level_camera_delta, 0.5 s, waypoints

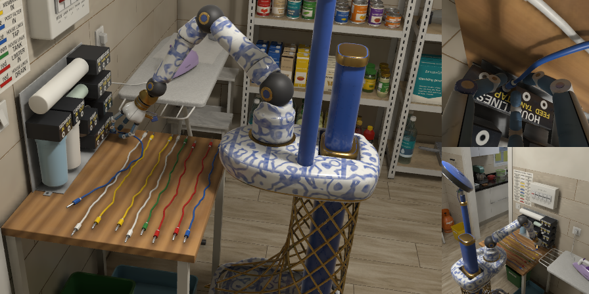R -347 1028 1975, -60 79 11, -17 1 -99, 27, tips 0 -23 146, 19 10 146, -16 10 146. Base. Camera 1075, 2 48 88, 100 -4 0

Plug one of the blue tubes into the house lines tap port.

R504500498500500500504t500499500i501502501m497502500 B500500500
